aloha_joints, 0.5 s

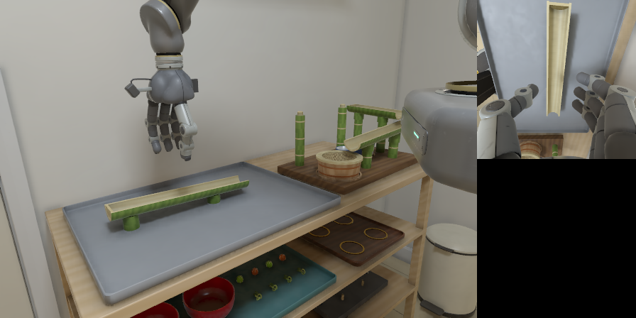R joints 14 37 2 97 -17 51 11, 628 -124 174, 3 -2 -100, 83 -56 3, 68, tips 0 -47 176, 30 45 178, 0 44 178, -30 45 178. Torso joints 844. Base. Camera 240 514 355, 33 -90 -29, -94 -33 -4
[0.238, 0.644, 0.039, 1.697, -0.291, 0.899, 0.192, 0.45, 0.000, -0.047, 0.176, 0.030, 0.045, 0.178, 0.000, 0.044, 0.178, -0.030, 0.045, 0.178, 0.844, 0.000, 0.000, 0.000]

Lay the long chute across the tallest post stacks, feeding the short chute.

[0.244, 0.761, 0.041, 1.711, -0.258, 0.737, 0.248, 0.45, 0.000, -0.046, 0.176, 0.030, 0.045, 0.178, 0.000, 0.045, 0.178, -0.030, 0.045, 0.178, 0.844, 0.000, 0.000, 0.000]
